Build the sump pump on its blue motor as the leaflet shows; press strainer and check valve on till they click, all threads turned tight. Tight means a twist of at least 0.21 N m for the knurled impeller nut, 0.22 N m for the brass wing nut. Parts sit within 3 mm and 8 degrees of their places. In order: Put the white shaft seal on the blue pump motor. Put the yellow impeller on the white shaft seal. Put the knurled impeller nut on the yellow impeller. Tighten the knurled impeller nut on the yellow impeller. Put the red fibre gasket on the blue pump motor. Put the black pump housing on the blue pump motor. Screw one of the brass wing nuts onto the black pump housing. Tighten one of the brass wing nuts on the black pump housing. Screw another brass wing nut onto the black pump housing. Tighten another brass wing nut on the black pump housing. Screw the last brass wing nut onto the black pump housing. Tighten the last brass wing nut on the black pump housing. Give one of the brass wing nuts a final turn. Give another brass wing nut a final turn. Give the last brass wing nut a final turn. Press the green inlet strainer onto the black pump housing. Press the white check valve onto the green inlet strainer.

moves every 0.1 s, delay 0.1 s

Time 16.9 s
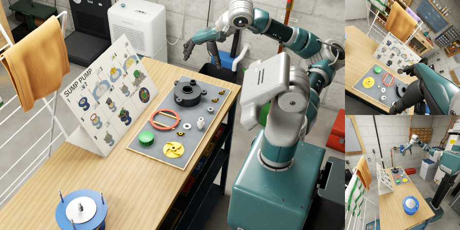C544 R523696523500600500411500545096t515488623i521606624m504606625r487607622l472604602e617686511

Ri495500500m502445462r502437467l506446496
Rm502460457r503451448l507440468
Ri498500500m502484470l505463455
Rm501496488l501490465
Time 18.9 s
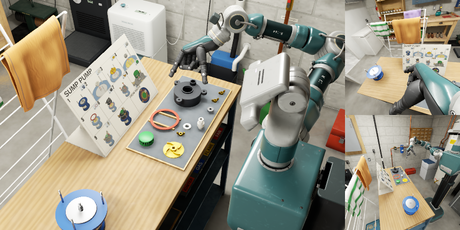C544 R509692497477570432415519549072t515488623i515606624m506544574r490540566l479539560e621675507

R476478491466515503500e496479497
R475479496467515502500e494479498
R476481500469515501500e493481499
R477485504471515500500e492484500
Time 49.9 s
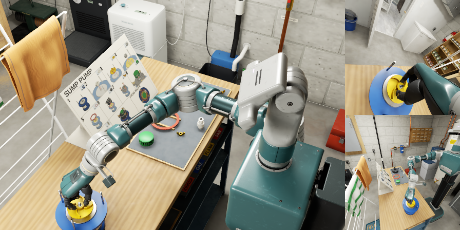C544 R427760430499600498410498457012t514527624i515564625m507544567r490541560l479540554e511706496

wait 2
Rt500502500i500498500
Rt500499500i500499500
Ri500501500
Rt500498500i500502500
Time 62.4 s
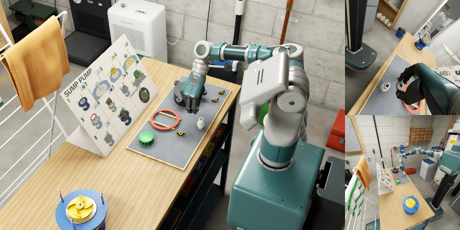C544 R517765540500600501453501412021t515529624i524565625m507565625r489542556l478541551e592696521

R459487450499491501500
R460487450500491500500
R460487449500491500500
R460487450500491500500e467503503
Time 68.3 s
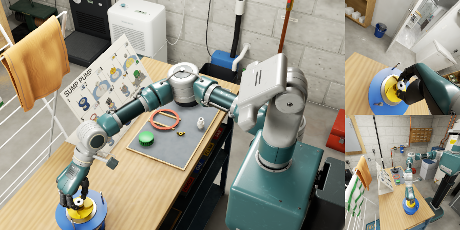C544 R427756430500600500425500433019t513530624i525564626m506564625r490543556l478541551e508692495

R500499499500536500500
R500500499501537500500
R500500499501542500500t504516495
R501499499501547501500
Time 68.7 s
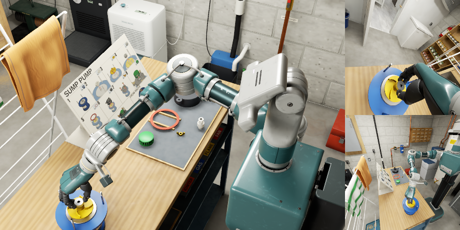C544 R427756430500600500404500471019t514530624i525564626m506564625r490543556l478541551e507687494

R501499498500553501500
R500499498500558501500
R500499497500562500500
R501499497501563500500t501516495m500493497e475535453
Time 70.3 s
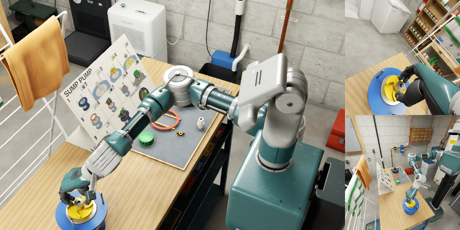C544 R427756430500600501400500500032t515524624i524571625m506571625r490540562l478540556e504694490

R500499499499458500500e508494510
R500500499499461500500r500501501
R499499499499462500500
R500499499499462500500
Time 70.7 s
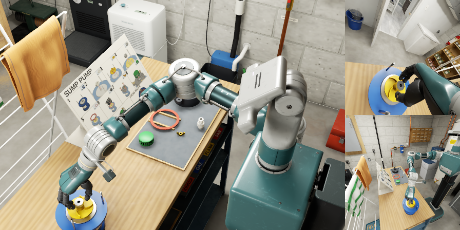C544 R427756430500600501416500445032t515523624i524570625m506571625r490540565l479539559e509692496

R500500499499461500500t500502500i500499500m500498500r500500501e496530491
R501500498500457500500t500504500i500496500m500495500e490541480
R502501498500453500500t500504500e484538470
R502503498500449500500t500504500i500496500m501495500
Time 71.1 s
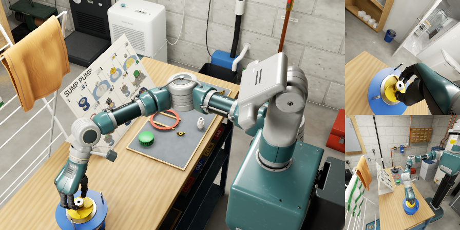C544 R427756431500600500465500406026t515527624i524567625m506567625r490540566l479539560e505706489

R501501498500446500500t500504500i500499500m501500500
R501500498500454500500t500499500i500501500m500499500
R502499498500472500500t500505499i499498500m500497499r500500499l500500499
R502500499500498500500t500512497i499495499m499493498r500500497l500500497
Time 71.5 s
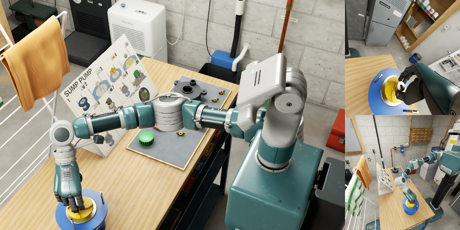C544 R427756430500600500523500403024t516527624i524567625m506566625r490540566l479539559e496706473

R501500500501524500500t500517495i499493498m500492497l501500497e514503525
R501500501501543500500m500494497r500500497
R501500501501551501500t500512497i500496499m500494498r500500497l501501497
R500500500501551501500
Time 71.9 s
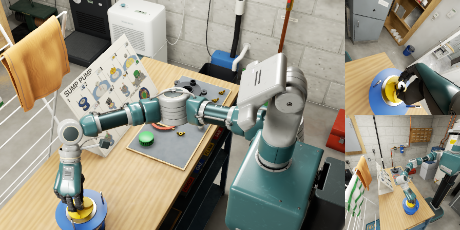C544 R427756431500600500477500403021t515529624i524564625m507566625r490540562l479539556e504708486

R500500500501548501500t502513497i499494499m499491497r500500497l500500498e520490529
R500500500500544501500t502514496i498493498m499490496r500501497l500500498
R500500500500541501500t502515495l500501498e509480515
R500500500501541501500r500501497l500501498
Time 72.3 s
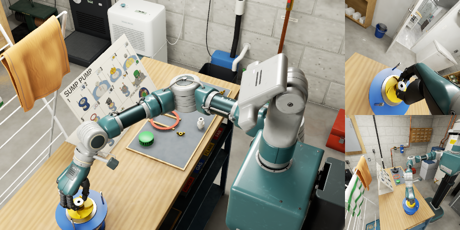C544 R427756430500600500425500433020t516530624i523564625m506565625r490541559l479540553e510703496

R500499500501542500500
R500500500501543500500
R500500500500547500500t500513496m500491497r500501499l500501499
R500499500501551500500t499510498i499494499m500493498
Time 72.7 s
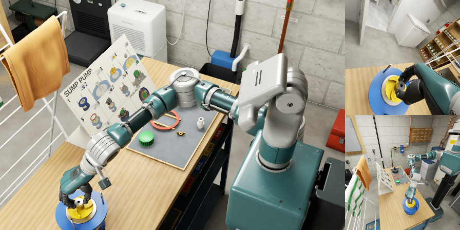C544 R427756430500600500403500477020t517530624i523565625m506565625r490541557l478540552e509700495

R501499499501556500500r499501499l500501499e477504470
R501499498501560501500r499501499
R502499498501562501500e472505454
R502499498501562500500t499510497i500495498m500494498r500501500
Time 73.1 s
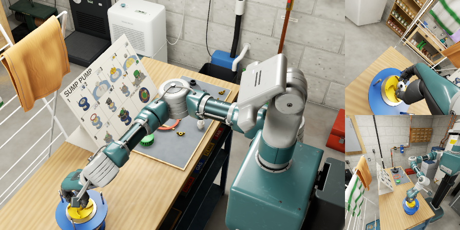C544 R427756430499600500421500561021t516529624i523565625m506565625r490542556l478542551e499703480

R503499498501554500500t500504499i500498499m500497499
R503499498500542500500t501500500i500501500m500500499r500499500e484500462
R503499499500526500500t501499500i499501500m500500499r500499500e490491477
Rt500498500i499501500m500501500
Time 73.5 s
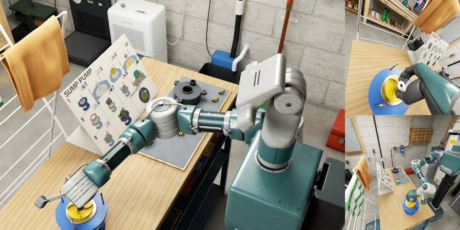C544 R426756430499600500467500594023t517528624i524566625m506567625r490542556l478542551e493705467

Rt500497500i500502500m500501500
Rt500495500i500503500m500504500
Ri500503500m500503500
Rl500500501
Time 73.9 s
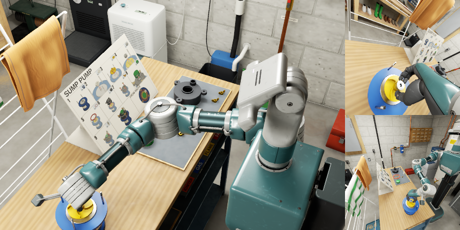C544 R427756430499600500472500596031t517524624i523570625m506570625r490542556l478542551e492702465

Rt499499500i500501500r500499502l500500503
R501499499500497500500i500499500r500499506l500499503
R501499499500486500500i500499500r500499505l501498505
R500499500500471500500t499500500l501499503
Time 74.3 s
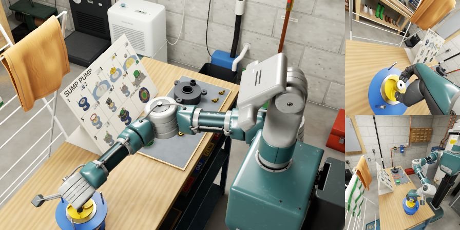C544 R427756429500600500469500595032t516523624i523570625m506570625r490541560l478541554e492702465

R500499501500455500500r500500502e515490539
R500498501500444500500r500500502l500500502
R501498501500438500500r500500502
R501499501500438500500r500500502e528494545
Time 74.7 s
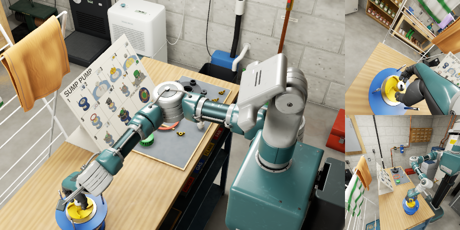C544 R427756430500600500418500558032t515523624i523570625m506570625r490540563l478540557e497699478

R501499501499441500500r500500502l500500501
R500499500499445500500r500500502e521489528
R500500499499451500500l501500501
R499499499499456500500e507492509
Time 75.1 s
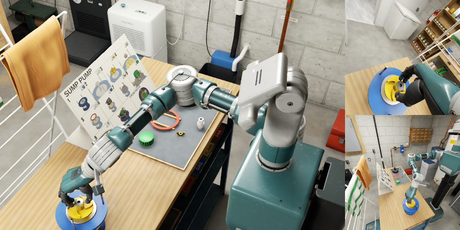C544 R427756430500600501402500482032t515523624i523570625m506570625r490540565l478540558e507696493

R500500499499459500500
R500499500499461500500l500499501
R501500499499461500500
R500499499500460500500
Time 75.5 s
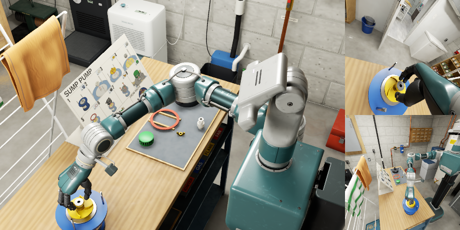C544 R427756430500600500426500433032t515523624i523570625m506570625r490540566l479539559e509696496

R500500498500456500500t500505500i500495500m500495500e488535477
R501500497500450500500
R502502498499446499500t500505500i500495500m500495500
R501500498500448500500t500504500i500499500m500499500
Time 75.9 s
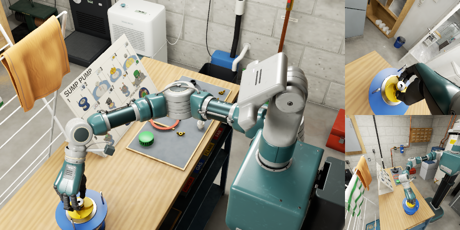C544 R427756431500600500479500402024t515527624i523566626m506567625r490540566l479539560e505707488

R502501498500459500500t500504499i500497499m500498499
R502500498500481501500t500511497i499495498m500495498r500500497l501500498
R501500499501507501500t501517495i499493498m500493497
R501500500502533500500t500517495r500500497l501500497
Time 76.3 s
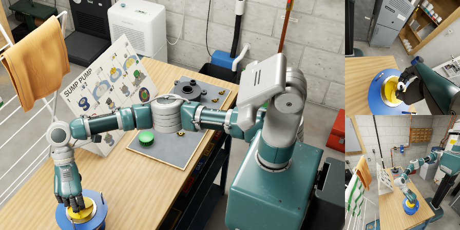C544 R427756430500600499522499402021t516528624i523563625m506564625r490540564l479539558e496706473

R501500500501550500500t500517495i499493499m500493498r500500497l501500497e528506546
R501500500500553501500i499493498
R500500500500550501500t502516495r500500497l500500498
R500500500501547501500m499491497r500500497l500500498
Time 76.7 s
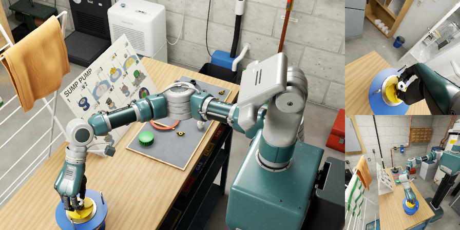C544 R427756430500600500454500411020t514529624i523563625m507565625r490540561l479539555e507707491

R499500500501544501500e510482517
R500500500501542501500t502515496r500501497l500501498
R500500500500542500500
R500500499500543500500
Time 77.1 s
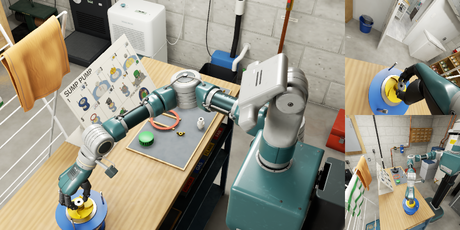C544 R427756430499600500416500446020t516529624i524564625m506565625r490541558l479540553e510702496

R500500499500544500500i499492498m500492497r499501499l500501499
R500500499501548500500e485499483
R500500498501555500500
R500500498501561500500r500502499l500501499
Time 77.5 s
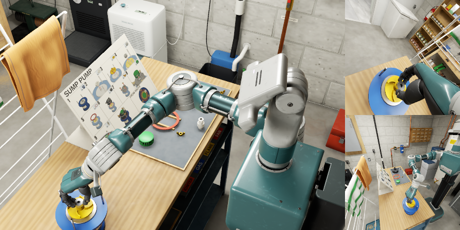C544 R427756430500600500401500515020t516529624i524564625m506564625r490541557l478541552e505701490

R501500498500564501500e472507455
R501499498501562501500t500508498i499496499m500496499r500501500
R502499497501559500500t501500500i500501500m500501500r500499500l500499501
R502499497501545499500t500499500e483501459
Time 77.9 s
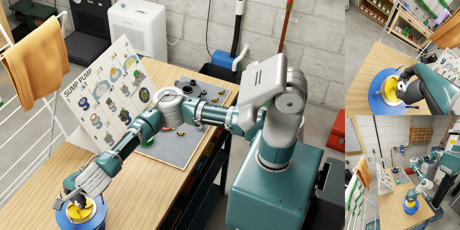C544 R426756430499600500438499578021t516529624i524564625m506565625r490543556l478542551e497703477

R502499498500524499500t501499500i500502500m500501500r500499500
R502499499500496500500t500498500i500501500m500501500e499489503
R502499500500470500500t500497500i500502500m500501499e509488527
R501498501500451500500t500496500i500503500m500502499
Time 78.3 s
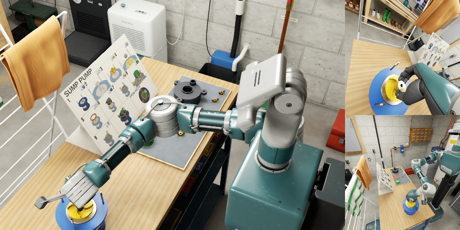C544 R426756429499600500456500590025t516527624i524567625m506568626r490542556l478541552e493703467

R501498501500442499500m500502499
R501499501500438499500r500500501l501500501
R501500501499437500500t500499500m500501500r500499504l501498503
R500500501499440500500t499499500i499501500l501499505
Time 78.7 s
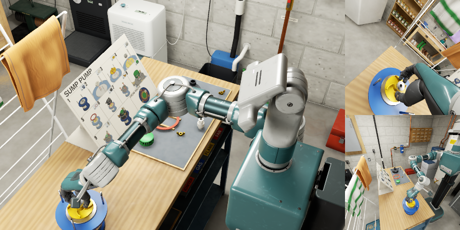C544 R427756430501600501405500532031t516524624i524570625m506570625r490542557l478541552e500699484

R500499500499447500500r500499507
R500499499499452500500l501499503e513497515
R499499499499455500500r500500504l501499502
R499499500499457500500r500500502l500500502
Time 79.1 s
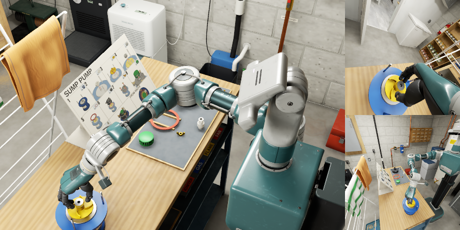C544 R427756430500600501411501454032t515523624i523571625m506571625r490540565l479538558e509698496

R500499499499459500500
R501499499499458500500
R501500498499456500500l500500501
R501500498499454500500t500501500i500498500m500499500e483522473
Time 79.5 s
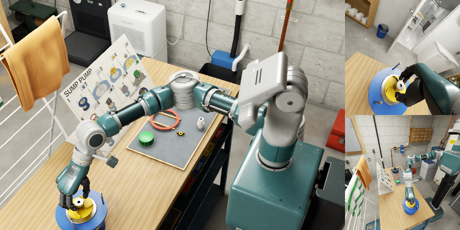C544 R427756431500600501444501417032t515523624i523571625m506571625r490540566l478539559e508702494

R501501498499450500500t500505500i500495500m500496500
R501502498500445500500
R501500497500454500500t500504500i500495500m500496500
R501499497500470500500t500504500i500496500m500501500
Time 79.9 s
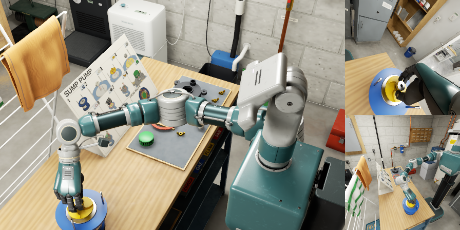C544 R427756431500600500509500400025t515527624i523566625m506567625r490540566l478539560e500707481

R502499499500499500500t500505499i500498500m500499500
R501500500501524501500t500512497i499496499m500496499r500500497l501501498e514504526
R501501501502543501500t500518494i499494497m500493497
R501500500501551500500t501516495i499493497m500494498r500500497l501501497
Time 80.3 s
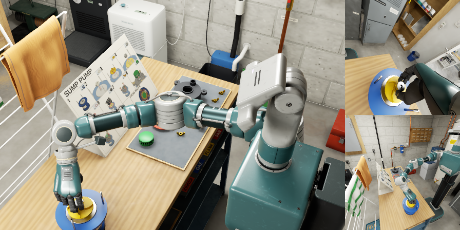C544 R427756431500600500503500400021t515528624i523564626m506566625r490540564l479539558e498707478

R500500499500552500500t502516495i499490497m500492497r500500497e527496538
R500500499500548501500t503515496r500500497l500500498
R500499499501545501500t504515496r500500497l500500498
R500500499501543500500t503513497i498492498m499492498r500500497l500500498e508492511
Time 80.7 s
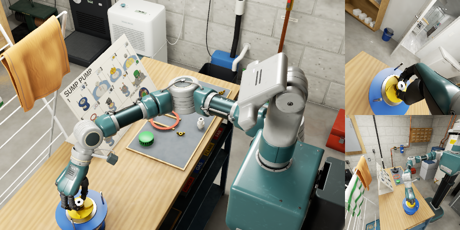C544 R427756430500600500440500420020t514530624i524564625m507566624r490540561l479540556e508706493

R500500499500543500500t503512497m499493498l500501498
R500500499500543501500t503514496r500501498l500501498
R500500499501545501500t503513497m500494498r500501498l500501498
R500500499501550500500t502514496i499491497l500501498
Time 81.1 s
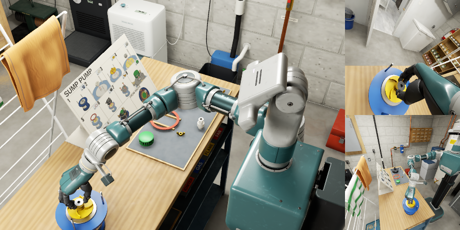C544 R427756430500600500403500474020t516529624i524564625m506565625r490541558l478541553e509703495

R500500498500555500500t502513496r500501499
R500500498500559500500t502515496m500493498
R501500498501562500500t502516495i498491497r499501499e472508456
R501499497501564500500r499501499
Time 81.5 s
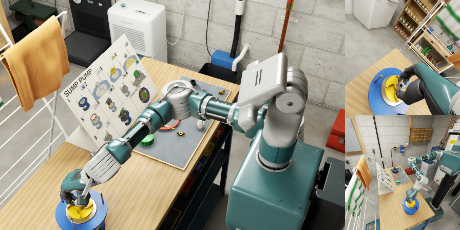C544 R427756430500600499409500540020t516529624i524564625m506564625r490542557l478542551e504705487

R501499497501560500500t502511497i498494498m500496498e474503448
R502499497501549500500t501502500i500498500m500499500r501500500e479491457
R502499497501535500500t500499500i501500500m500500499e484483468
R502499498500518500500t500498500i500501500m500501500
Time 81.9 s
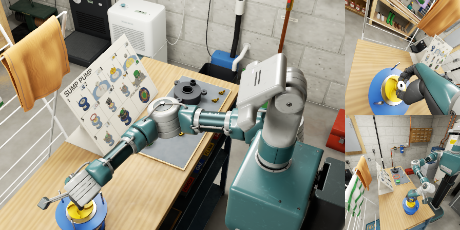C544 R426757430499600500461499592022t516529624i525565625m506566625r490542556l478542551e494706469

Rt500497500i500501500
Rt500497500i499502500m500501500
R501499499500500500500t500496500i500503499m500503499
hold
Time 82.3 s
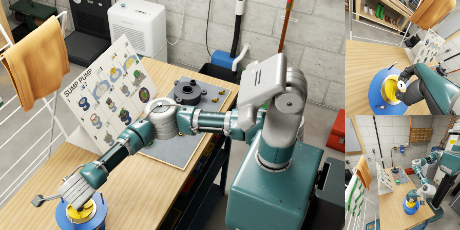C544 R427756430499600500470500595028t516525624i525568625m506569625r491542556l478542551e492703465

Ri500502499m500501500
Ri500501500r500499502l500499501
R501500500500491500500i499500501r500497503l501498503
R501499500500479500500i499500501r499499506l501498506e505493518
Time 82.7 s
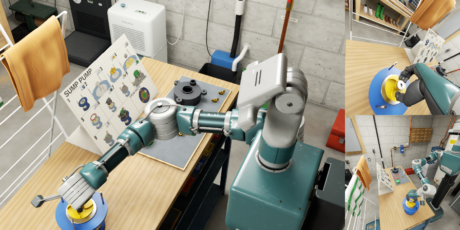C544 R427756429499600500470500595031t515524624i525570625m506570625r491541557l478541552e492703465

R500499501500463500500
R500498501500449500500r500500503
R501499501500440499500r500500502l500500502e525489550
R502499501500437499500m500501500r500500502
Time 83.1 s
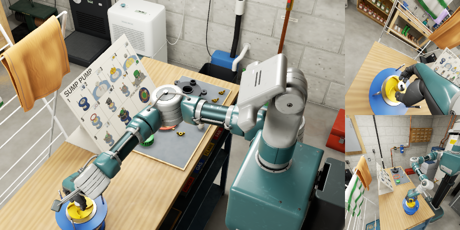C544 R427756430500600501418500557031t516524624i524570626m506570625r490540563l479540557e498699481

R501499501499440500500r500500502l500500502e527492541
R501500500499444500500r500500502
R500499500499448500500e518490523
R500499499499454500500
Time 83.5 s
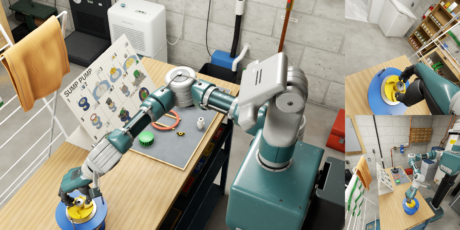C544 R427756430500600501400500490032t516524624i524570626m506571625r490540565l479540559e506697492

R499498500499459500500
R500501499499460500500
R500500500499460500500
R500500499499460500500t499499500
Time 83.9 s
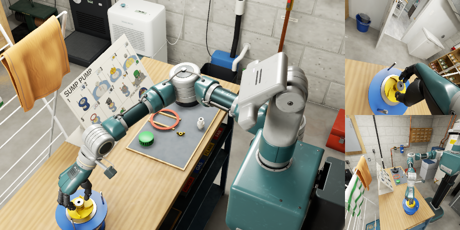C544 R427756431500600500426500432032t516524624i524570626m506571625r490540566l479540559e509697496

R501499498500460500500t499502500i500497500m500498500e491528484
R501500497500454500500t500505500i500494500m500496500e484532472
R502501498500448500500m500496500
R502501498499446500500t500504500i500499500m500496500
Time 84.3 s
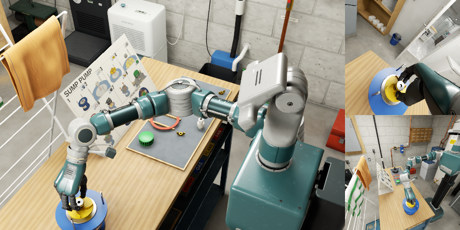C544 R427756431500600500470500405026t515526624i524567626m506568625r490540566l479540559e506706490

R501501498500450500500t500503500m500496500
R501500498500469500500t500503499i499496499m500499499
R501500498500493500500t500510497i499493498m500497498r500500498l500500498
R502500500501521500500t501517495i499490498m500495498r500500497
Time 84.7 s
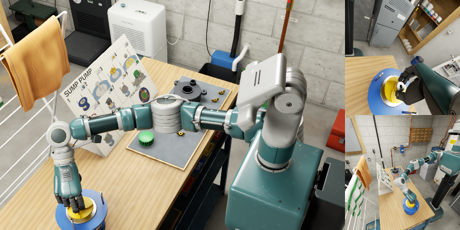C544 R426756430500600499522499403022t516527624i523564625m506565624r490540565l479540559e496706473

R501501500502542500500t501518495i499492498r500500497l501500497e525505542
R501500500501552501500i499492498m499494499r500500497
R501500500501553501500m499494498r500500497l501501498
R500500500501550501500i498491497m500493497r500500497l500500498
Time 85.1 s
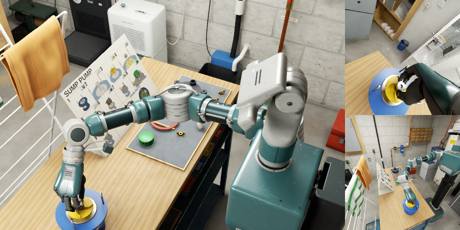C544 R427756430500600500470500405020t514529624i524563625m506565625r490540562l479540556e503708486

R500500499501546501500m500493497r500500497l500500498
R500500500500543501500e509480515
R500500500500542501500t503516495r500501498l500501498
R500500500500542500500
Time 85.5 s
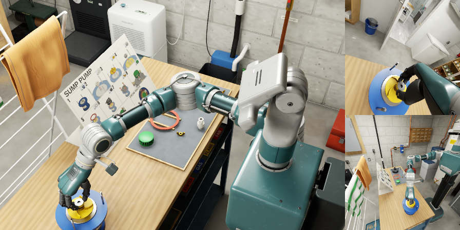C544 R427756430500600500420500440020t515529624i524564625m506565624r490540559l479540554e510703495

R500500499501543500500
R500500499501545500500t502515496r499501499l500501498
R500500498501552500500
R501500498500559501500e476505468
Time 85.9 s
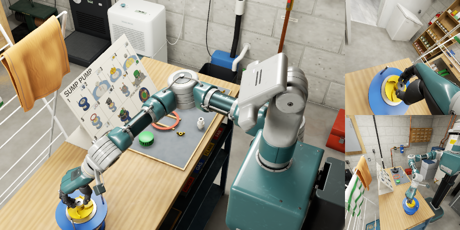C544 R427757430500600500400500505020t517529624i524564625m506564624r490541557l478542551e506701491

R501500498500563501500t500515495m500494498r500501499
R501499497501563500500t500511497i499493498m500496499
R501499497501560499500t500503500i500498500m500499500e474509448
R502499497501552500500t501499500i500501500m500501500r500499501
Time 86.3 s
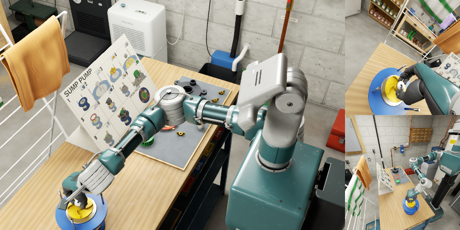C544 R427757430500600500430500572021t516529624i524564625m506565624r490542556l478542551e498704479

R502500497501533500500t501499500i500501500e488500470
R502500498500509500500t501498500i500502500m500501500e494491490
R501498500500481499500t500497500i499502500m500501499
R502498501500459499500t500496500i499503500m500502499
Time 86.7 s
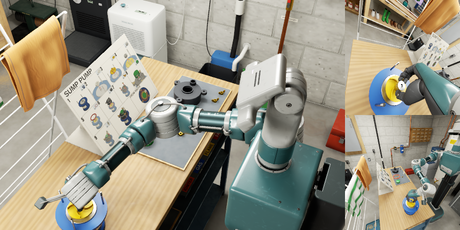C544 R426757430499600500459499591026t516527624i524567626m506568625r490541557l478542551e493704467

R501499501500445499500
R501500501499439500500
R500499501499437500500i500501500m500500501r500500503l500500503e529493547
R501499501499438500500t499500500m500500501r500499504l500499503
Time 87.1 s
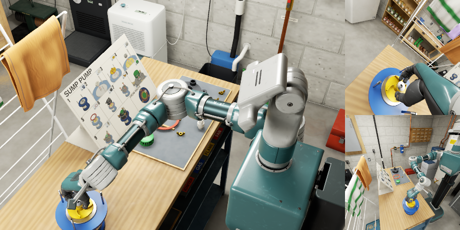C544 R427756430500600500404500529031t516523624i523570626m506570624r490541558l478542552e503700487

R500499500499444500500m500501501l501498506
R500499500499450500500r500499505l500499503e516497519
R500499499499455500500r500500504l500500503
R500499499499457500500r500501503l500500502
